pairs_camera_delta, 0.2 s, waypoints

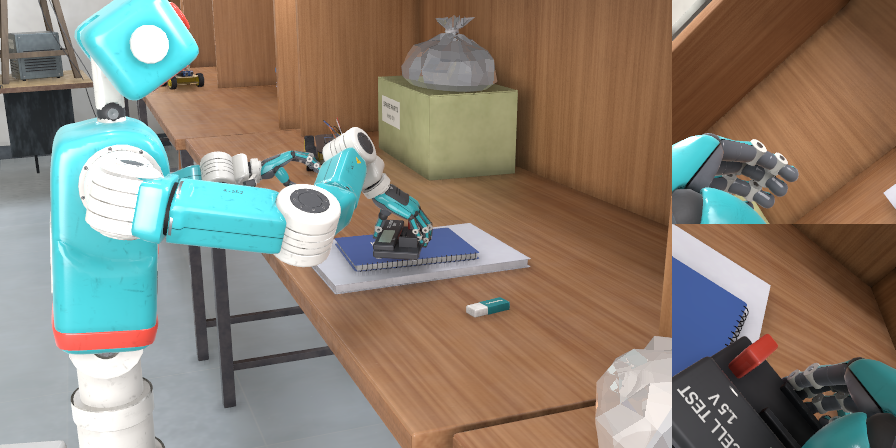R 103 19 1257, 2 87 49, 99 4 -12, 63, tips 11 -9 81, 13 66 83, 2 65 83, -9 64 81, -19 61 71. L -45 -80 1448, 83 53 18, -53 85 -4, 30, tips 10 -11 82, 14 -51 83, 2 -51 82, -9 -52 80, -18 -53 72. Camera 456, -3 -96 -29

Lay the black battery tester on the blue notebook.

R: position x=-11 y=-18 z=+57 rotation rx=-0.5 ry=-15.3 rz=-4.5 grip=-13 thumb thumb_x=-2 thumb_y=+25 thumb_z=+2 index index_x=+0 index_y=-24 index_z=+1 middle middle_x=+0 middle_y=-13 middle_z=+0 ring ring_x=+1 ring_y=-6 ring_z=+0 little little_x=+1 little_y=+0 little_z=+0 | L: grip=-1 thumb thumb_x=+0 thumb_y=+0 thumb_z=+0 index index_x=+0 index_y=+0 index_z=+0 ring ring_x=+1 ring_y=+1 ring_z=+0 little little_x=+0 little_y=+0 little_z=+0
